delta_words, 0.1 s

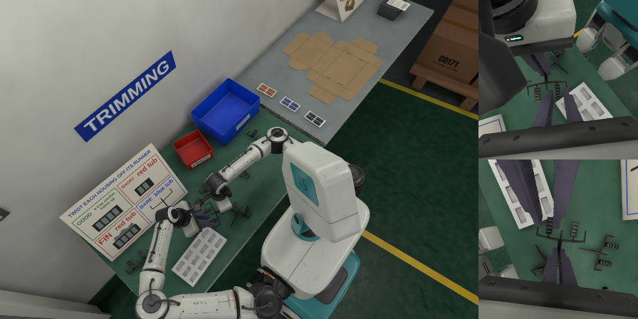R -122 1283 453, 0 100 -1, -44 1 90, 6. L -176 1257 393, 42 88 21, 45 0 -89, 23. Base. Camera 2141, -4 88 47, 100 4 0

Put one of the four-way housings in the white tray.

R tipaway 0 close 5 L right 2 down 6 away 2 tipaway 0 B500500500
